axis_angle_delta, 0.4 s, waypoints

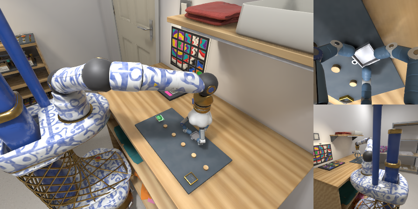R 446 -432 17, 0 -1 -100, 50 -87 1, 38, tips 0 -28 133, 20 12 131, -24 16 133. Base. Camera 66 -732 556, 42 66 -63, 84 -55 -2

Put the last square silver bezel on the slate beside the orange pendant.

position: 0.6 3.6 3.4; rotation: 0.00 0.00 1.00 14.0; gripper: 2.3; thumb: 0.0 0.7 -0.3; index: -0.3 -0.2 -0.1; middle: 0.6 -0.9 -0.4
